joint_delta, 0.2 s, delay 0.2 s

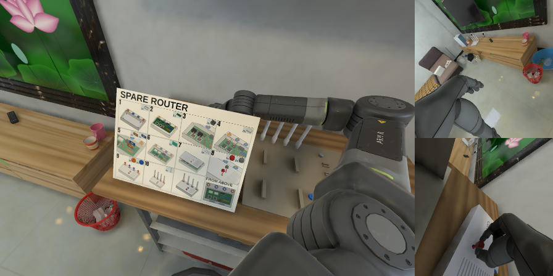R joints 102 85 -107 114 51 -44 29, 487 -422 72, 16 -23 -96, 96 24 10, 5, tips 17 33 124, 16 61 126, 6 45 63, -10 43 56, -22 42 51. L joints 85 103 -32 127 99 -95 37, 296 418 327, 0 0 -100, -98 -17 0, 96, tips 15 12 123, 21 -106 124, 4 -106 125, -13 -107 122, -28 -104 102. Torso joints 221. Base. Head -39 40. Camera 111 -54 530, 52 -48 -71, -63 -77 7

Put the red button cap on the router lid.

R499497500496502501499495t501510497i501490497m500500500r500500500l500500500 B500500500
